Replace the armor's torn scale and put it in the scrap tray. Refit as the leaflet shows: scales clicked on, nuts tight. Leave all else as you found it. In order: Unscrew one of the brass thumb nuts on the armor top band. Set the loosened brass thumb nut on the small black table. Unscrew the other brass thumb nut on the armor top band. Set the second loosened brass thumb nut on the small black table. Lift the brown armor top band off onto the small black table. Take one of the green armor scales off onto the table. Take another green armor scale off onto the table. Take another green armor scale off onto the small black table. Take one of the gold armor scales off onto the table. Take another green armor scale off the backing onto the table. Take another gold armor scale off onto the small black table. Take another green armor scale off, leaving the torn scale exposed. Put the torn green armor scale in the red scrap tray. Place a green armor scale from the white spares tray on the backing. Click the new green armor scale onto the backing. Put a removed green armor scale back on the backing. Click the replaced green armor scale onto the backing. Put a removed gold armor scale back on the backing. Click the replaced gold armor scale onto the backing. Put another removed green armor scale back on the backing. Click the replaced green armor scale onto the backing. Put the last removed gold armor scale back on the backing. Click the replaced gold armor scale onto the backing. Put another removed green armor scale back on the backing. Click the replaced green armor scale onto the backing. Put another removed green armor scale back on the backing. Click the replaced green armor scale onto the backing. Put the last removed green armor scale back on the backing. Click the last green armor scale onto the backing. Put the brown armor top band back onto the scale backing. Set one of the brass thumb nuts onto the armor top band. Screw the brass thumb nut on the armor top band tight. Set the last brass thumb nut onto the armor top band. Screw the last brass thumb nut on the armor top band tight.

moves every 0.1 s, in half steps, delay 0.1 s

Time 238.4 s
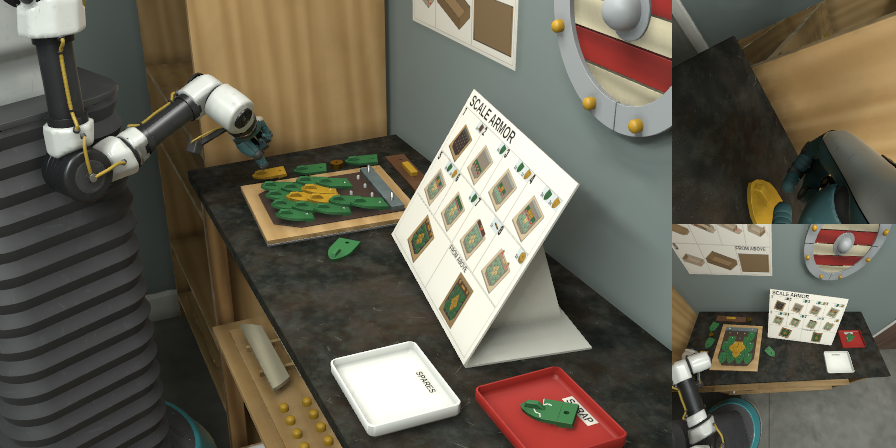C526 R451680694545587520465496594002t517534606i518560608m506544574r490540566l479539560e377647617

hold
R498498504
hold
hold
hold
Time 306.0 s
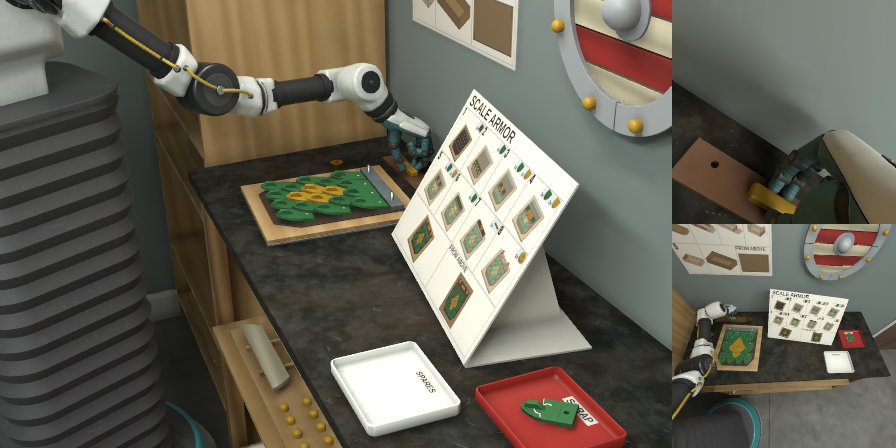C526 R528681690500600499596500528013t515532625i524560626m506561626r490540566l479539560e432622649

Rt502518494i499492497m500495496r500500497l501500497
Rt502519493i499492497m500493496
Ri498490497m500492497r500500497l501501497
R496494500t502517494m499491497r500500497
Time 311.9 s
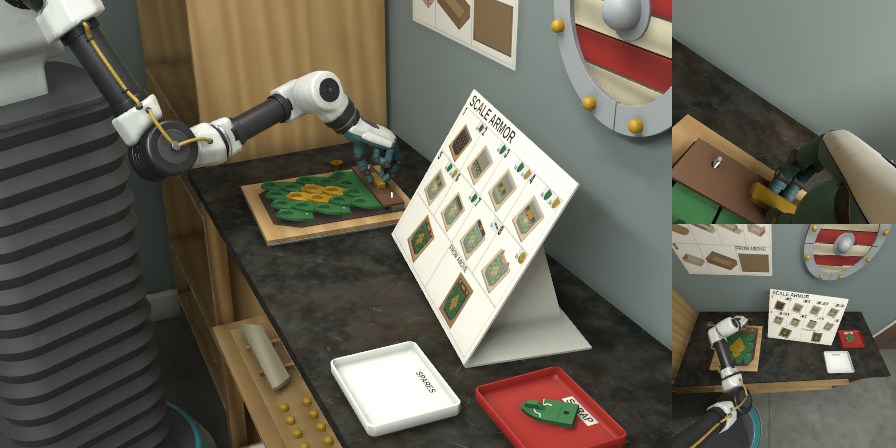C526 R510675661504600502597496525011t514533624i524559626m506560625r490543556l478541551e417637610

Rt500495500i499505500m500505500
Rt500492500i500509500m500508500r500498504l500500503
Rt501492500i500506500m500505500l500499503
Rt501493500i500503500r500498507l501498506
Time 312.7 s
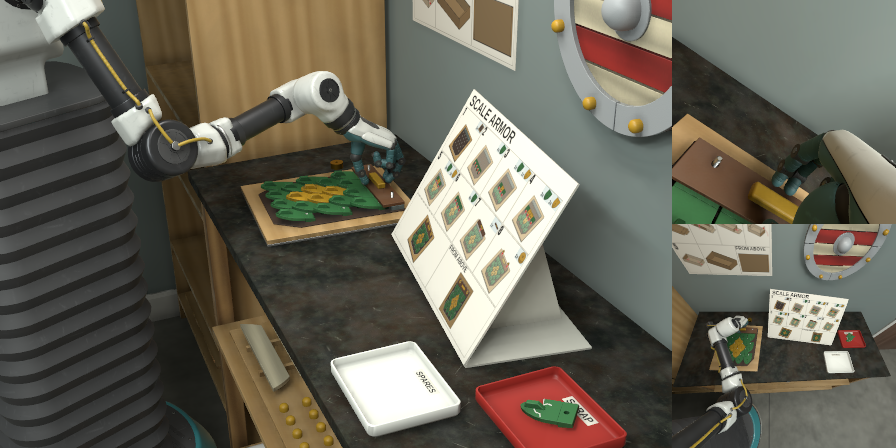C526 R510675661504600502597496525029t515524624i523568626m506568625r490541562l478540557e417637610

hold
Rr500500502l501500501
R502486500498498500500t500494500i500506500m500506500
R508466500498494500500
R532460500500486500500r500499501l500500501
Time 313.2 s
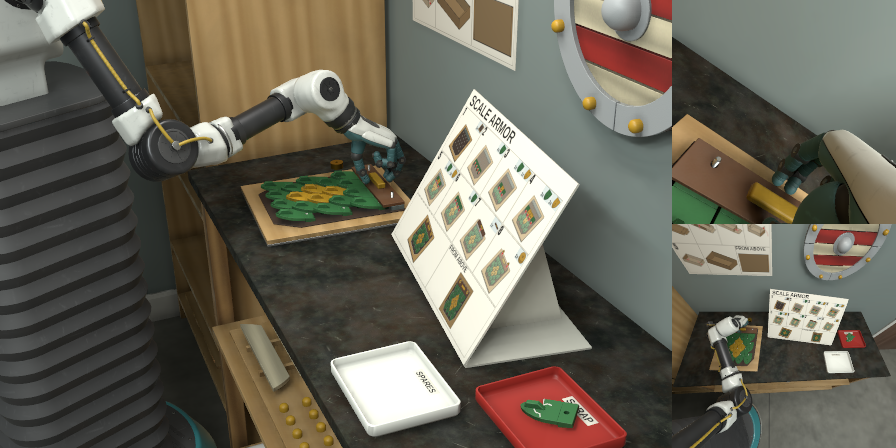C526 R511672661504600501596496527036t515522624i523572626m506572625r490541565l479539559e418636610

R562474498500474502500
R584496498498466504500
R590510498498462504500
R582520498498466502500
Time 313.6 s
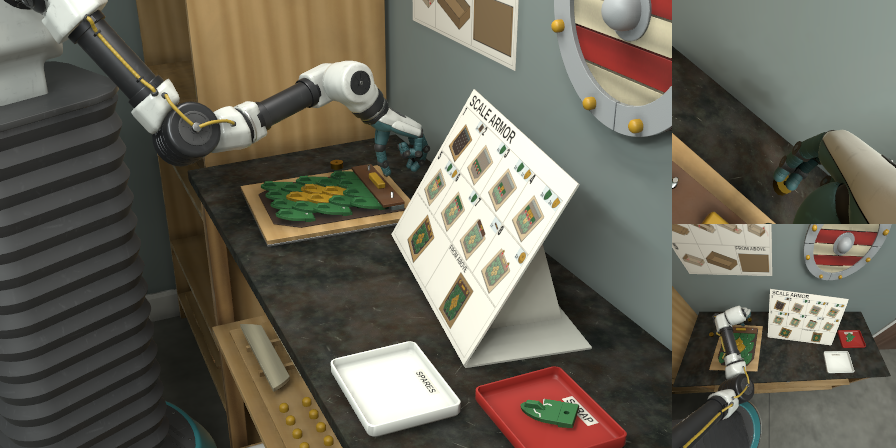C526 R523670660501600501590499544039t515520624i523574626m506574625r490540566l479539560e428630612

R568522498498472500500
R546520500498480500500
R520510500
hold
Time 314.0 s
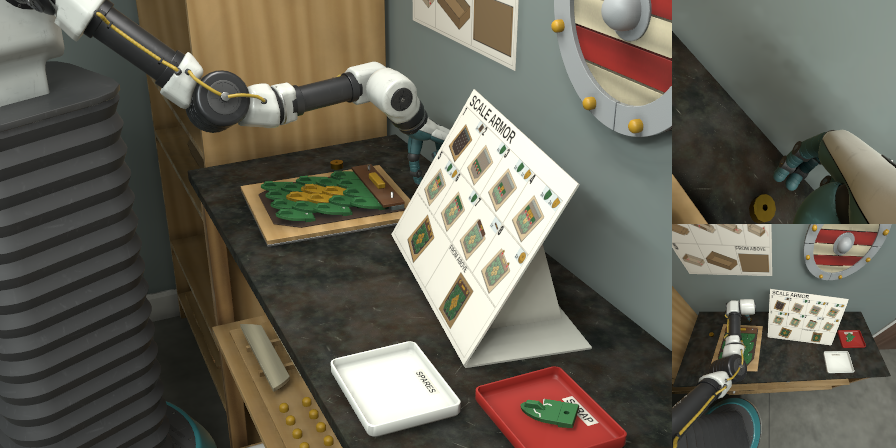C526 R536675660499600499580501559039t515520624i523574626m506574625r490540566l479539560e440620623

R494496500500500498500
hold
hold
R496506500
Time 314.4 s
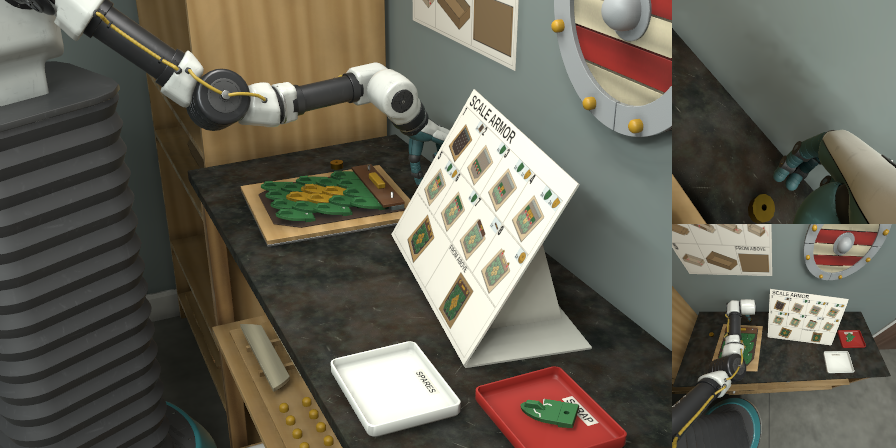C526 R536675660500600499580500560039t515520624i523574626m506574625r490540566l479539560e440620624

R496518500502500500500
R494528500
R496528500
R496520500
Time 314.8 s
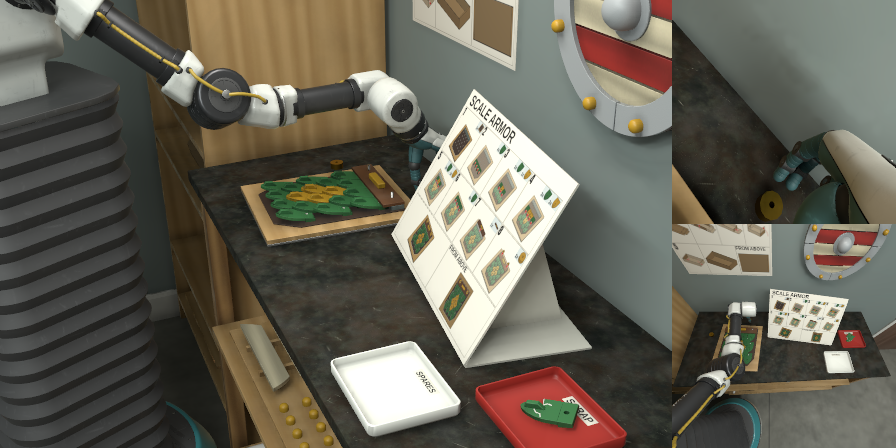C526 R536680660500600500580500560039t515520624i523574626m506574625r490540566l479539560e440620625

R496510500
hold
hold
Rt500504500i500496500m500496500
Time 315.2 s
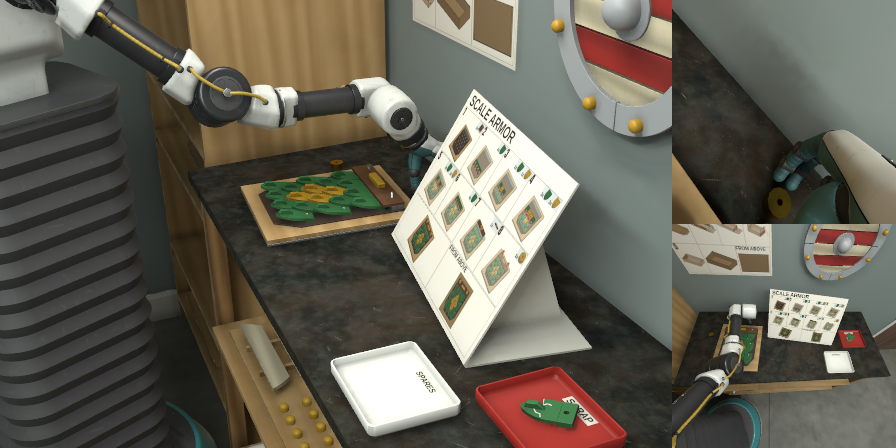C526 R536683660500600500580500560039t515520624i523574626m506574625r490540566l479539560e440619627

Rt500505500i500494500m500495500
Rt500505500i500494500m500495500
Rt500504500i500494500m500495500
Rt500504500i500494500m500495500
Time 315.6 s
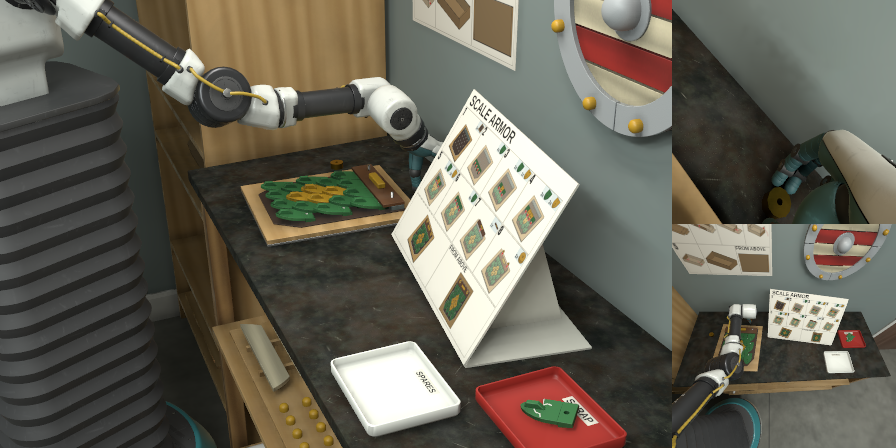C526 R536683660500600500580500560029t515524624i523568626m506569625r490540566l479539560e440619627

Rt500504500i500494500m500495500
Rt500504500i500494500m500495500
Rt500499500i500499500m500495500
Rt500504499i500497499m500499499
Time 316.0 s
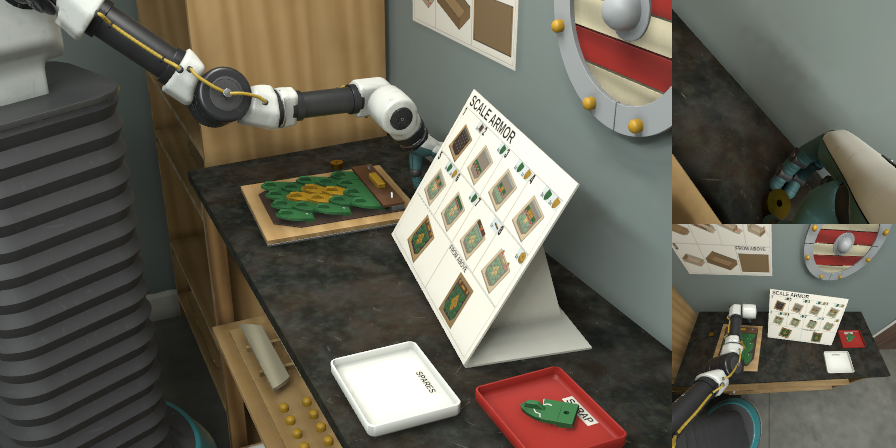C526 R536683660500600500580500560022t515527625i524563626m506564626r490540566l479539560e440619627

Rt501509498i499496498m500498498r500501498l500500498
Rr500500497
Rm500497499r500500497l501500497
R496492500t501509498i499495499m500496499r500500497
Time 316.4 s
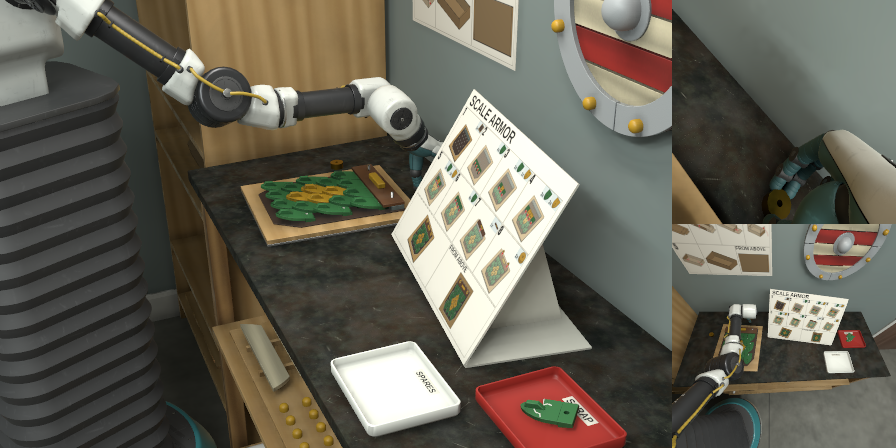C526 R536683660500600500580500560020t515528624i524562625m506564625r490540564l478539558e440619627

R496490500r500500497l501501498
R498488500r500500497l500500498
R498482500r500500497l500500498
R496476500t501510497r500500497l500500498
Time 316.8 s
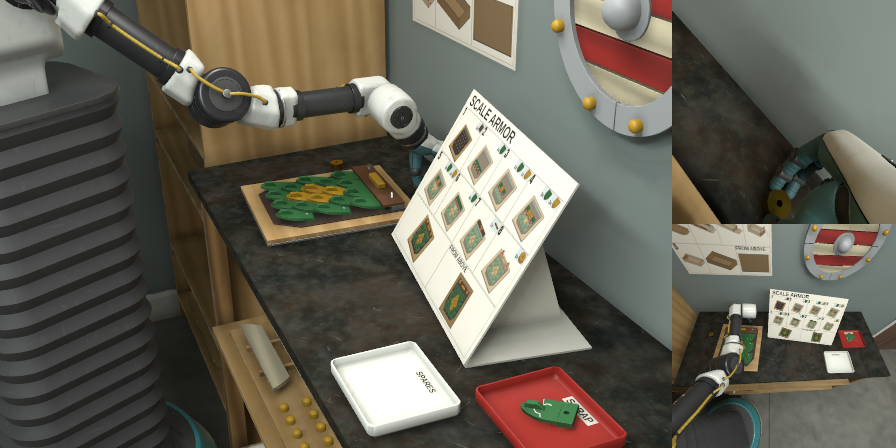C526 R536682660500600500580500560020t515528624i523562626m506564625r490540561l479540555e440620626

R494472498i500494498m500496498l500501498
R494472500m500495498r500501497l500501498
R498472500l500501498
R498478500l500501498
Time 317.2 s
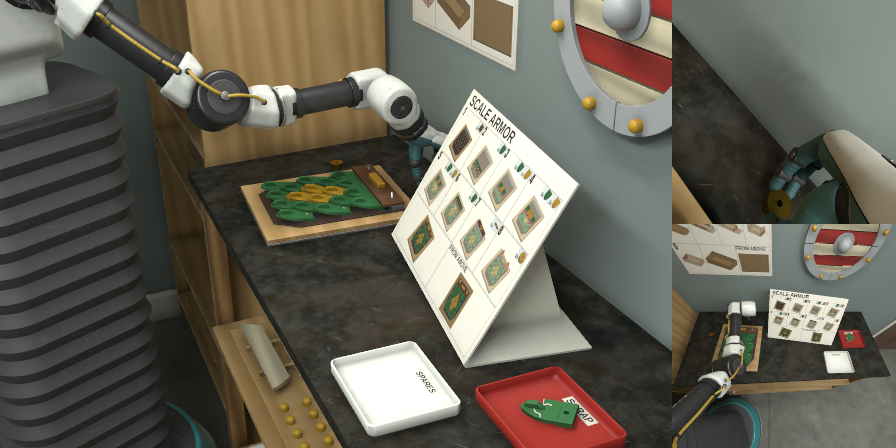C526 R536677660500600500580500560020t515528624i524562625m506564625r490541558l479541553e440620624

Rt501511498r499501499
R496492500
R496494500r499502499
hold
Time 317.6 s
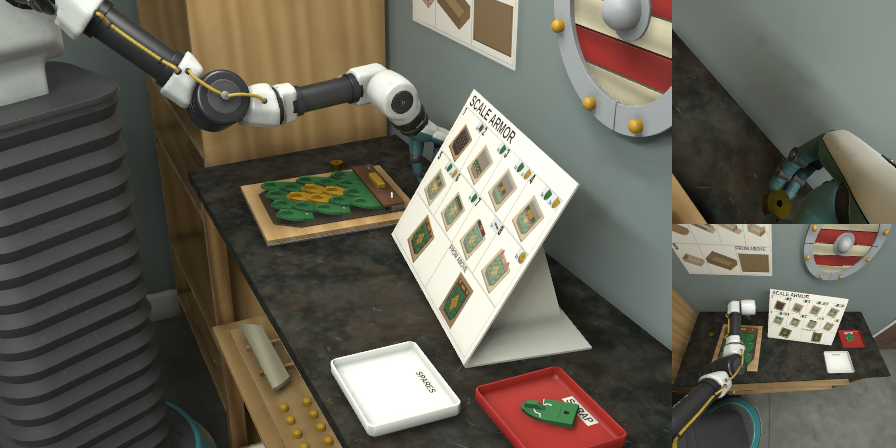C526 R536675660500600500580500560020t515528624i524562625m506564625r490542556l478542551e440620623

Rt501512497
Ri498494498
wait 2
R494494500
hold
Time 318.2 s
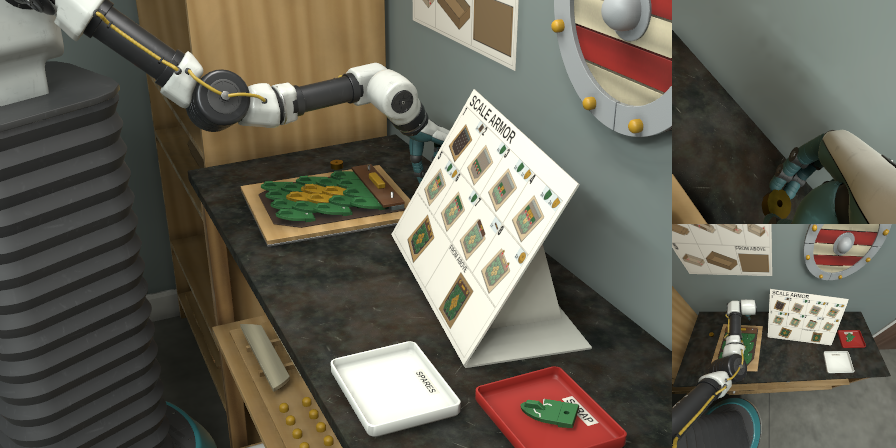C526 R536675660500600500580500560020t515528624i524562625m506564625r490543556l478542551e440620623

hold
hold
R482482486500482498500
R464470472500462498500
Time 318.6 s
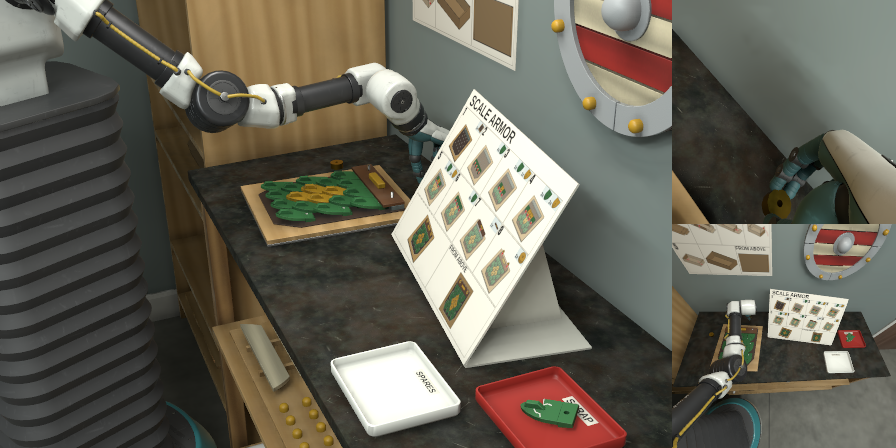C526 R535675660500600500580500560020t515528624i524562625m506564625r490543556l478542551e439621621

R448466458500444500500
R438468454500434500500
R434474452500430500500
R436482456500432502500
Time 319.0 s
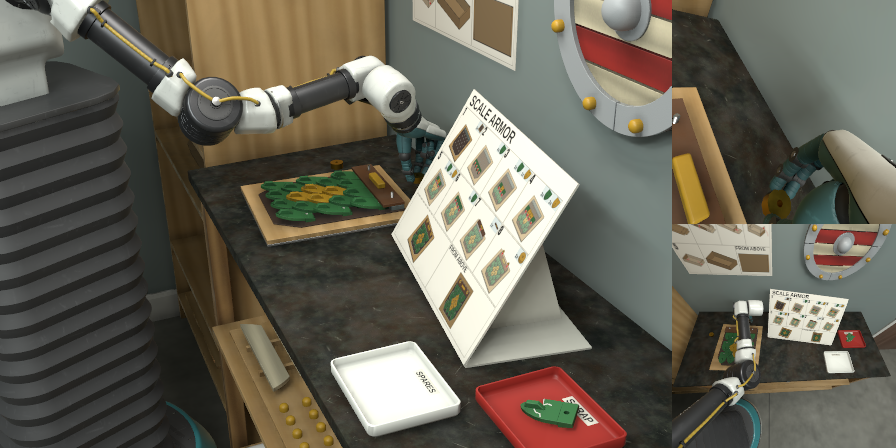C526 R527670652501600500556500583020t515528624i523562625m506564625r490543556l478542551e439619607

R448494464500442502500
R462504474502456502500
R476508486500476502500
R488506494
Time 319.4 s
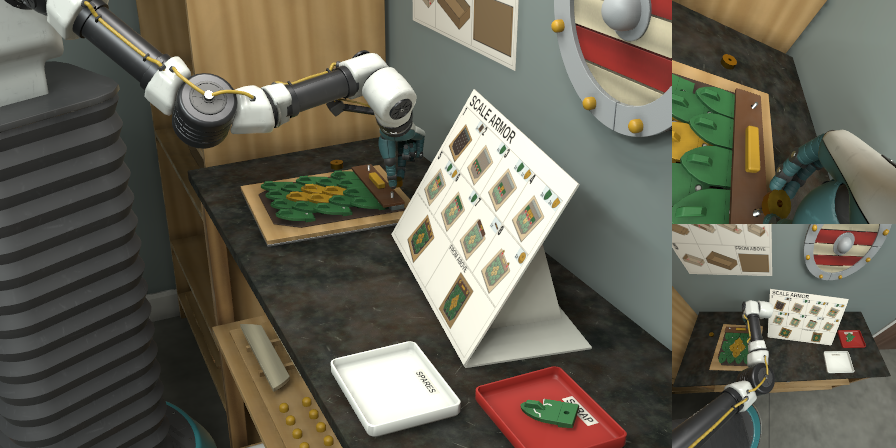C526 R517669645501600500519500598020t515528624i523562625m506564625r490543556l478542551e439615597

hold
hold
hold
R498500502
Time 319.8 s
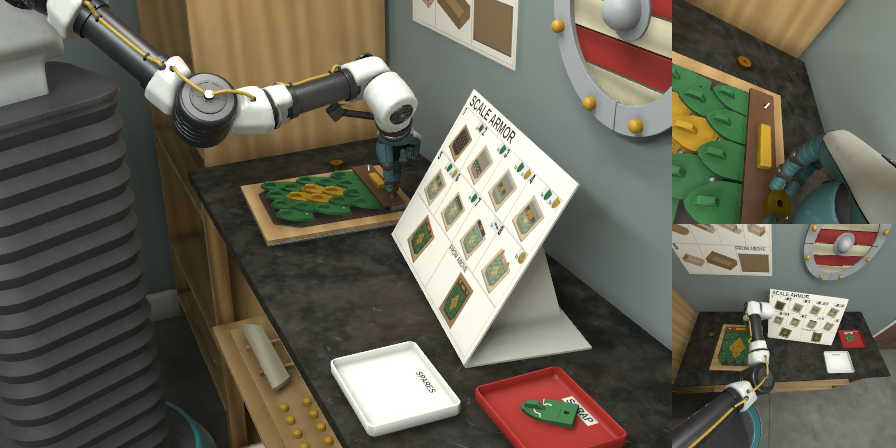C526 R516670644500600500515500599020t515528624i523562625m506564625r490543556l478542551e439615596

R498502502
R498504502502500500500
R498502502
R498500502
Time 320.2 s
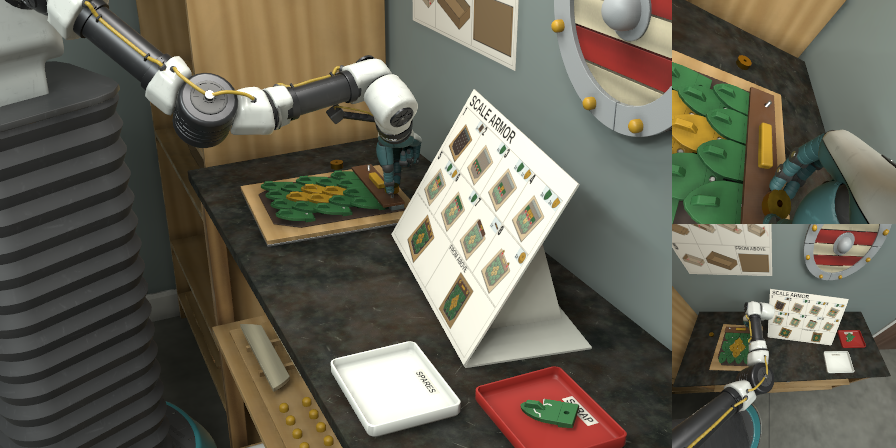C526 R516672644500600501515499599020t515528624i523562625m506564625r490543556l478542551e439615597

R500498502
R498498502
R496498502
R494500500
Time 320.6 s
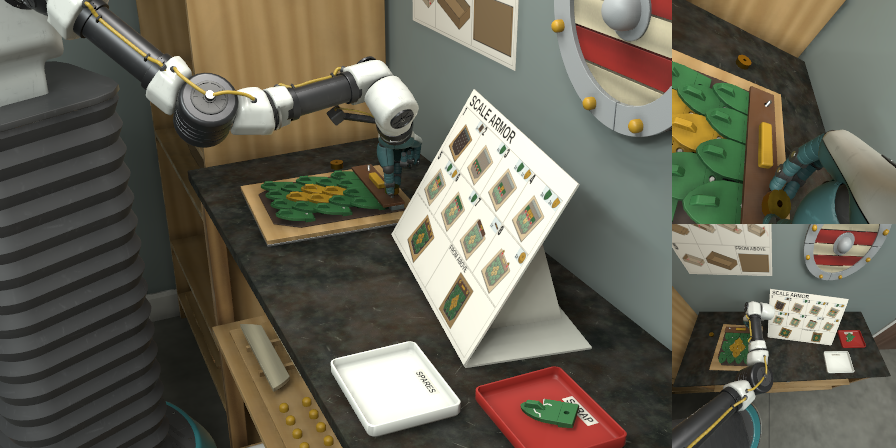C526 R516672644500600501515499599020t515528624i523562625m506563625r490543556l478542551e439615598

R496500498
R498500498
R500498500
R498500502
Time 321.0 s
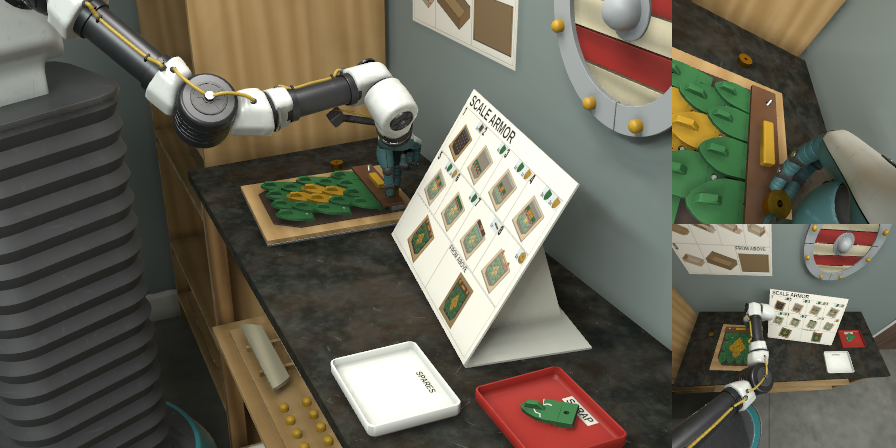C526 R516673644500600501515499599020t515528624i523562625m506564625r490543556l478542551e439615598

R496502502
R496502502
R498502502500504500500
R498500502498532500500t502513497i500495499
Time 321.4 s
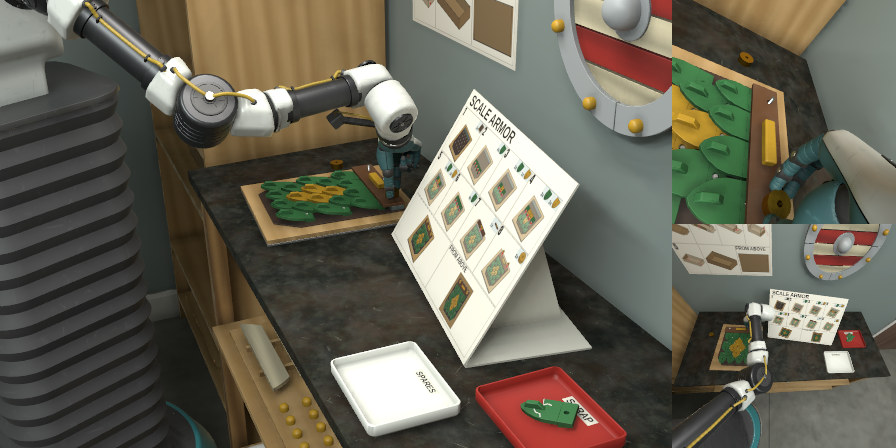C526 R516674644500600501515499599020t515528624i523562625m506563625r490543556l478542551e439616598

R498500500498562500500
R498498500500578500500
R500498502502580500500
R500498502502582498500
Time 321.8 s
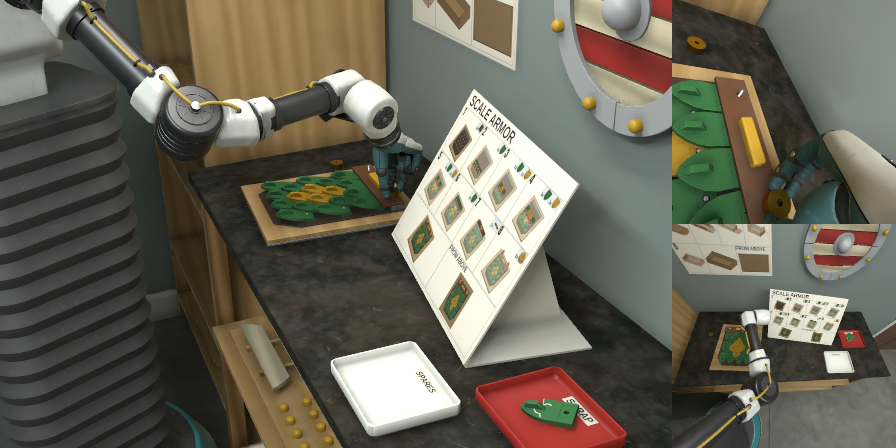C526 R516674644499600500559500580019t515529624i525562626m506564625r490543556l478542551e431619590

R500498502500584498500
R500500502500586500500
R500500502500590500500
R500498502498596500500
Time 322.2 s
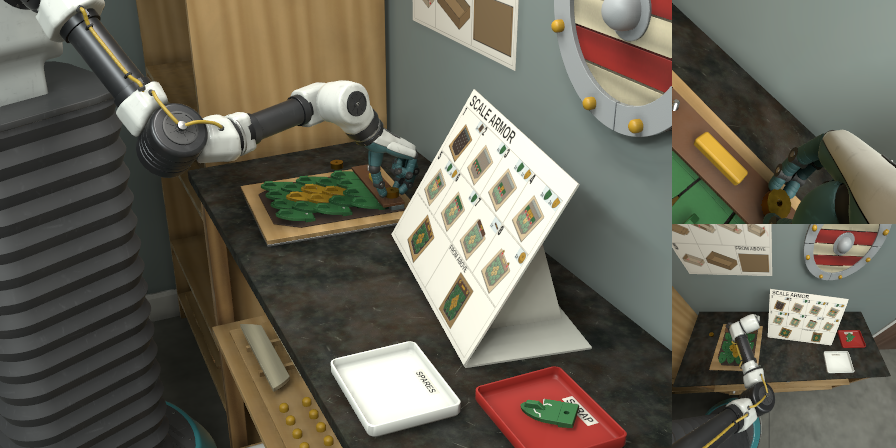C526 R516674644500600501594500533019t515529624i525562626m506564625r490543556l478542551e424628594

R500498500498598500500
R500498500498602500500
R500498500498600500500
R500498498498600500500
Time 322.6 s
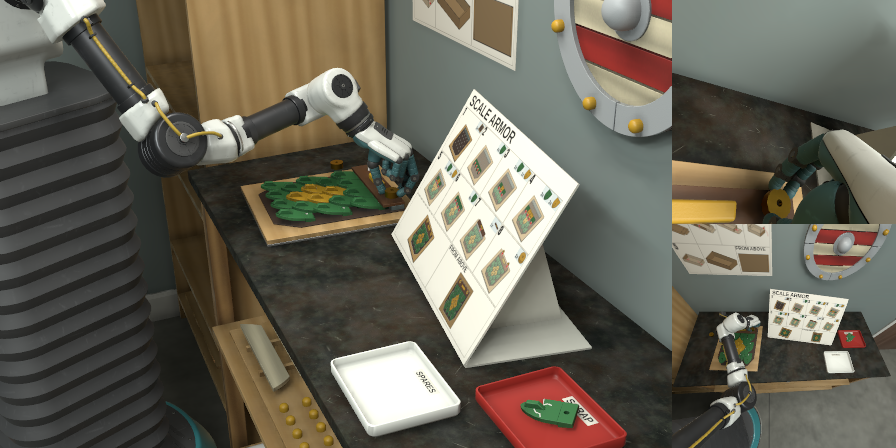C526 R516674644500600501596501474019t515528625i525562626m506564625r490543556l478542551e422633608

R500498498498600500500
R500498498498600500500t503512496i498495498
R498498498498600500500
R498498498498596500500
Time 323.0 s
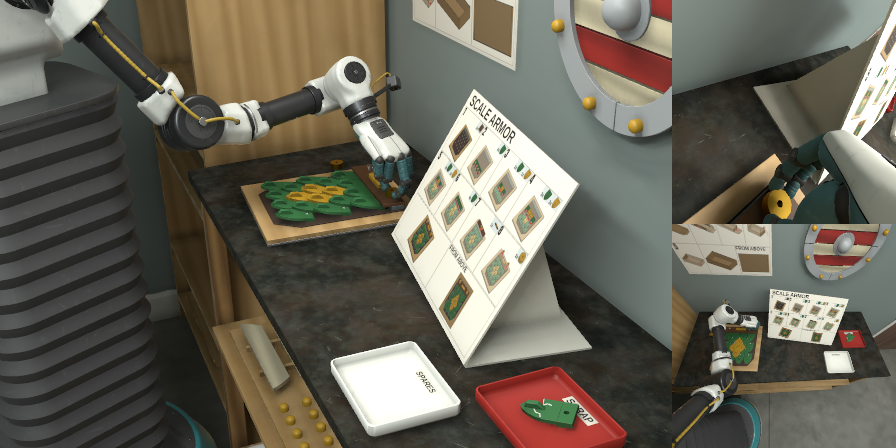C526 R517674644500600501558501418019t515528624i524561625m506563625r490543556l478542551e427632628

R496496498498568500500
R496496498498532500500
hold
hold
